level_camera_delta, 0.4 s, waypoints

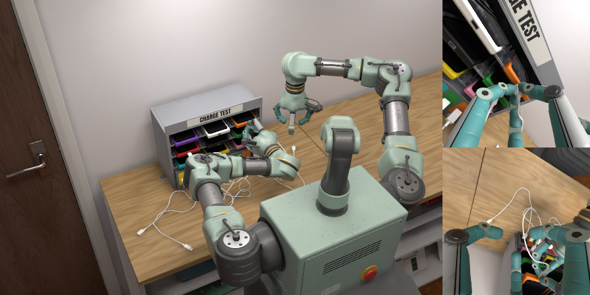R 198 1032 1278, 0 100 0, -94 0 -34, 48, tips 0 -32 132, 28 16 133, -27 16 133. L 60 1049 1307, -42 4 91, -2 -100 3, 1, tips 0 12 143, 5 -6 143, -4 -6 143. Base. Camera 1253, -2 66 75, 100 3 0

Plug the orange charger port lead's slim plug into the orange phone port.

R500500500500500500501t500500500i500500500m500500500 L499501501499500500533t500479485i476517475m524517473 B500500500
